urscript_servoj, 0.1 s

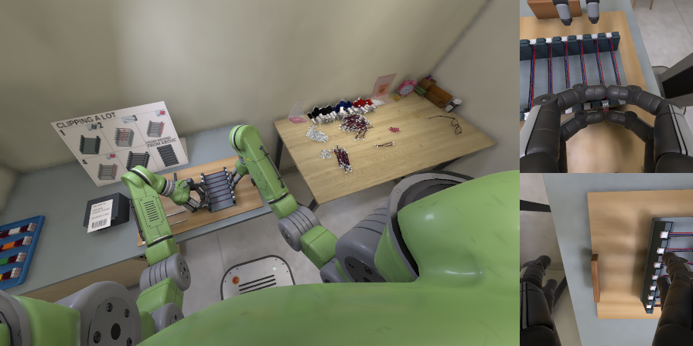R joints -19 -9 56 71 108 161 32, 469 -68 87, 0 0 -100, -7 100 0, 126, tips 18 -78 144, 18 79 144, -18 78 144, -18 -78 144. L joints 13 -11 43 75 152 160 108, 437 123 58, -10 -65 -76, -99 11 4, 0, tips 18 7 130, 18 -7 130, -18 -9 131, -18 8 131. Torso joints 697. Base. Camera 100 -17 730, 51 -14 -85, -25 -97 0
servoj([-0.3238, -0.1626, 0.9844, 1.2310, 1.8819, 2.8162, 0.5654]) # right
rq_move(0) # right
set_thumb([0.018, -0.078, 0.144]) # right
set_index([0.018, 0.079, 0.144]) # right
set_middle([-0.018, 0.078, 0.144]) # right
set_ring([-0.018, -0.078, 0.144]) # right
servoj([0.2251, -0.1859, 0.7423, 1.3101, 2.6582, 2.7922, 1.8803]) # left
rq_move(255) # left
set_thumb([0.018, 0.007, 0.130]) # left
set_index([0.018, -0.007, 0.130]) # left
set_middle([-0.018, -0.009, 0.131]) # left
set_ring([-0.018, 0.008, 0.131]) # left
set_torso([0.697])
set_base([0.000, 0.000, 0.0000])

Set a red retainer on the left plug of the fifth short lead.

servoj([-0.3239, -0.1637, 0.9854, 1.2315, 1.8815, 2.8166, 0.5652]) # right
set_index([0.018, 0.079, 0.145]) # right
set_middle([-0.018, 0.079, 0.144]) # right
servoj([0.2219, -0.1868, 0.7418, 1.3139, 2.6593, 2.7923, 1.8852]) # left
set_thumb([0.018, 0.006, 0.129]) # left
set_index([0.018, -0.005, 0.128]) # left
set_middle([-0.018, -0.005, 0.128]) # left
set_ring([-0.018, 0.004, 0.128]) # left
set_base([0.000, 0.000, 0.0001])
